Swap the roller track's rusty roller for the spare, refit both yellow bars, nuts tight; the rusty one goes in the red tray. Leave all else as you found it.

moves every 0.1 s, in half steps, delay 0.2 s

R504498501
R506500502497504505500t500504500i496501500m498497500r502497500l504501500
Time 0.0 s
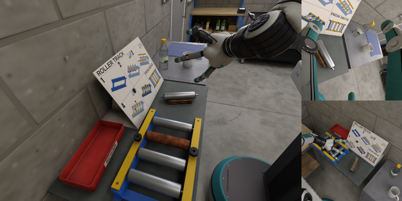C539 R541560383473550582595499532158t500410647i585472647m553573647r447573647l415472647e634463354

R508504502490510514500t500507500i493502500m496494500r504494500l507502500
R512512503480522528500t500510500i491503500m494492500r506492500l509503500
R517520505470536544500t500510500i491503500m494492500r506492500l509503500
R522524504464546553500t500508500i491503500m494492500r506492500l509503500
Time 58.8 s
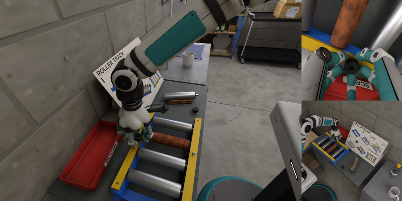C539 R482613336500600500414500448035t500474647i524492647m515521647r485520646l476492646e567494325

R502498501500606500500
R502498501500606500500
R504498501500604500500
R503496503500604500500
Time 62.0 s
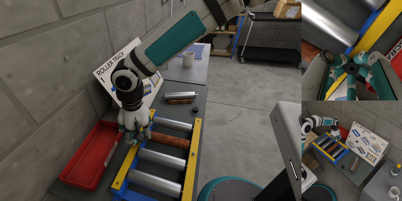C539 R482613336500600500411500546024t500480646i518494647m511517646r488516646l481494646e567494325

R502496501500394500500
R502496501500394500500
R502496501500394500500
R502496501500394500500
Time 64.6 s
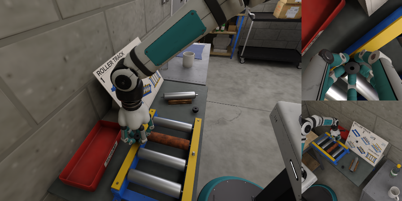C539 R482613336500600500590500456028t500478647i521493647m513519647r488518646l479494646e567494325

R504498501500604500500t500498500r499502500l498499500
R502498501500606500500i503499501
R501498502500606500500i501499501m501501501
R501498502500606500500i501500500
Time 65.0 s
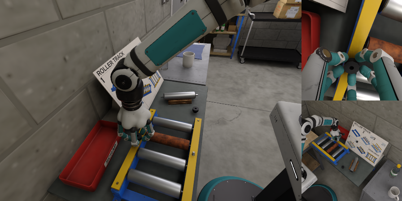C539 R482613335500600500539500408033t500475646i523492646m514520646r486520646l477493646e567494325

R504498501500606500500m501500500r499500500
R504498501500604500500r499500501l499500501
R502498501500604500500
R502498501500606500500
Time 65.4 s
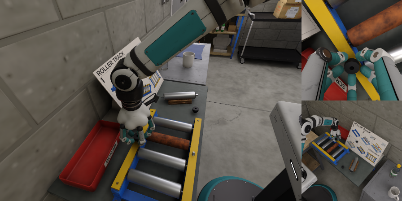C539 R482613336500600500462500408034t500475646i524492647m515521647r485520646l476492646e567494325

R502498501500606500500t500499500
R503498503500606500500
R503498503500606500500
R504498501500606500500
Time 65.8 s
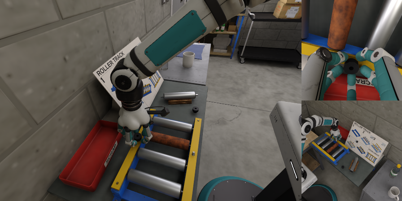C539 R482613335500600500408500462035t500475646i525492647m515520646r485520647l475492647e567494325

R502498501500606500500
R502498501500606500500
R502498501499606502500
R504498501499606502500
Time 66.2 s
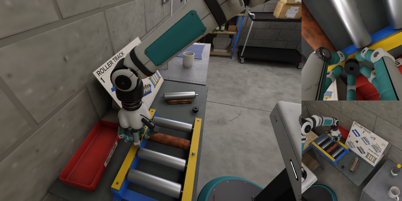C539 R482613336501600500405501530035t500474646i525492647m515520646r485520647l475492647e566494325

R503496503500606500500
R501498502500604500500
R502498501500604500500
R504498501500606500500
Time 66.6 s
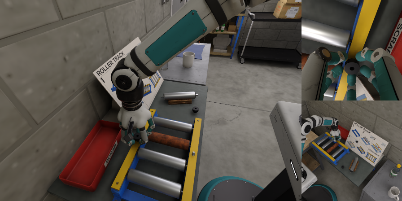C539 R482612336500600500463500593035t500474646i525492647m515520646r485520647l475492647e567494325

R504498501500606500500
R502498501500606500500
R502498501500606500500
R502498501500604500500
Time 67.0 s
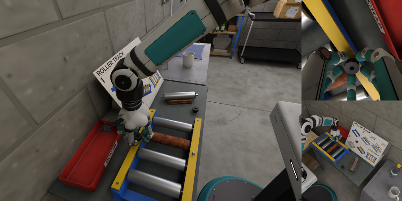C539 R482613336501600500540500592035t500474646i525492647m515520646r485520647l475492647e566494325

R504498501499574502500
R503498503499532502500
hold
R502498501
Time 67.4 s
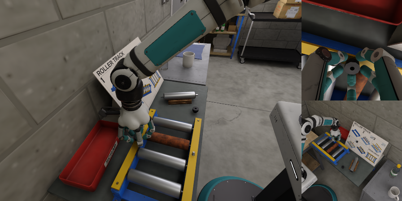C539 R482613335500600500586500551035t500474646i525492647m515520646r485520647l475492647e567494326

Ri499500500r501499500l501500500
Rt500504500i496501500m498497500r503496500l505501500
R504498501500496500500i495501500r504495500l506501500
R503498503500494500500t500504500i495501500m498496500r504495499l506502499
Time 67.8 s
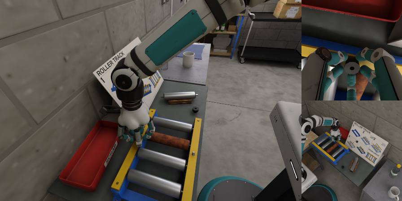C539 R482613335500600500586500551034t500474646i524492647m515520646r485520647l476492647e567494325

R501498502500492500500t500504500i495502499m497496500r502498499l505502499
R502498501500466500500t500504500i500500499m497496500r501500499l501501499
R502498501500428500500t500503499i494502497m497496498r505494497l506502497
R502498501500406500500t500507496i487504494m494490493r510488493l513505493
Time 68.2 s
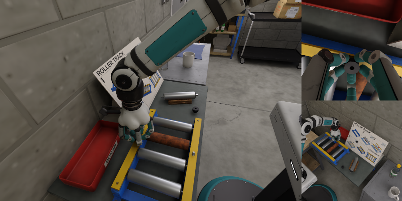C539 R482613336500600500584500554027t500479647i521493647m513518647r487517647l480493647e567494325

R502498501500398500500t500511493i482505490m490485489r513484489l518507489
R502498501500394500500t500511493i482505490m490484489r513484488l519507489
R502496501499394502500
R502496501499394502500m491485490r512484489
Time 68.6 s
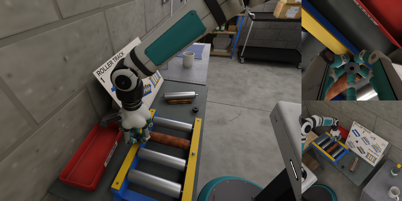C539 R482613336501600500527500596024t500480646i519493646m511517646r488516647l481494646e566494325

R502496501500394500500i483506491l518507490
R502496501500394500500
R502496501500394500500
R502496501500394500500
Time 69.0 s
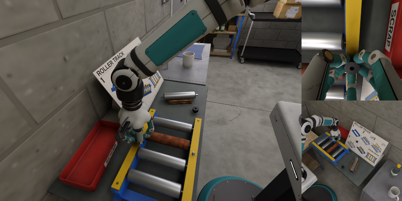C539 R482613336500600500451500587024t500480645i519493646m511517646r488516647l481493646e567494325

R502496501500394500500
R502496501498394499500
R502496501498394499500
R502496501500394500500
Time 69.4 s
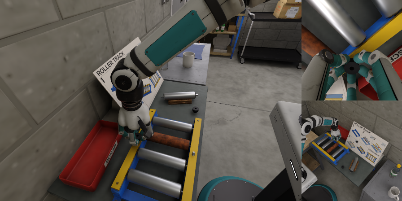C539 R482613336500600501403500526024t500480645i519493646m511517646r488515647l481493646e567494325

R502496499499394502500
R502496499500394500500
R504496501500394500500
R504496501500394500500m492485491l518509490
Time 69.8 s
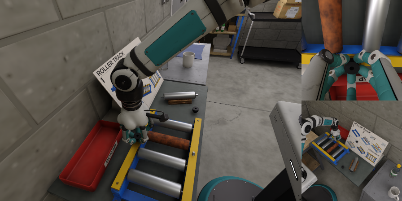C539 R482613336500600500409500458024t500480646i519493646m511516646r488515647l481493647e567494325

R504496501500396500500
R504496501500394500500
R504496501500394500500
R504496501500394500500
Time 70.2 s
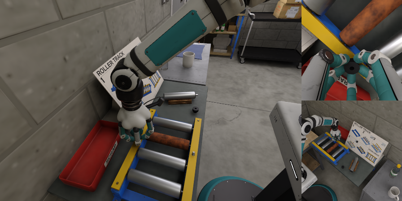C539 R482613336500600500465500406024t500480646i519493646m512516646r488515647l481494647e567494325

R504496501500394500500l518507489
R504496501500394500500
R504496501500394500500
R504496501500394500500
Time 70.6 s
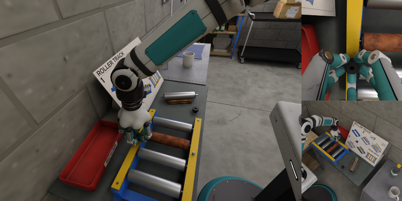C539 R482613336500600500551500414024t500480645i519493646m512516646r488515646l481494647e567494325

R504496501500418500500
R504496501500460500500i483508490r511484489
Rt500509496i486507492m492488493r509486492l515506491
Rt500507497i488506494m494490494r507489493l513506493
